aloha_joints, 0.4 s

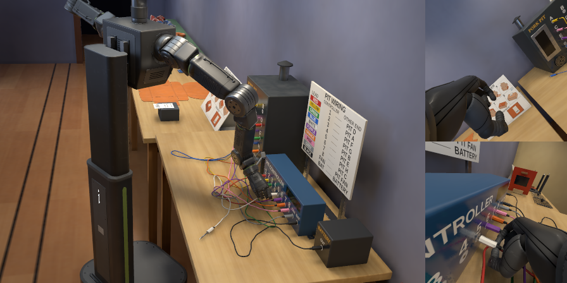R joints 35 67 -105 86 19 -67 -161, 274 -560 34, 39 -27 -88, -49 -87 5, 0, tips 14 31 89, 15 50 91, 5 37 56, -8 34 51, -18 33 46. L joints 24 107 -53 135 22 -7 63, 400 298 353, 29 -17 -94, -82 47 -34, 13, tips 14 -22 90, 14 -58 92, 5 -37 62, -8 -34 55, -18 -33 50. Torso joints 931. Base. Camera -1004 -1519 994, 64 65 -42, 73 -68 5
[0.426, 1.861, -0.928, 2.359, 0.377, -0.114, 1.099, 0.16, 0.014, -0.022, 0.090, 0.014, -0.058, 0.092, 0.005, -0.037, 0.062, -0.008, -0.034, 0.055, -0.018, -0.033, 0.050, 0.609, 1.174, -1.834, 1.493, 0.333, -1.174, -2.801, 0.00, 0.014, 0.031, 0.089, 0.015, 0.050, 0.091, 0.005, 0.037, 0.056, -0.008, 0.034, 0.051, -0.018, 0.033, 0.046, 0.931, 0.000, 0.000, 0.000]

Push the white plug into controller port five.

[0.415, 1.858, -0.915, 2.359, 0.381, -0.118, 1.097, 0.17, 0.014, -0.021, 0.090, 0.014, -0.058, 0.092, 0.005, -0.036, 0.062, -0.008, -0.034, 0.055, -0.018, -0.033, 0.050, 0.621, 1.126, -1.832, 1.430, 0.355, -1.232, -2.852, 0.00, 0.016, 0.043, 0.083, 0.017, 0.038, 0.084, 0.005, 0.037, 0.054, -0.008, 0.035, 0.048, -0.018, 0.034, 0.044, 0.931, 0.000, 0.000, 0.000]
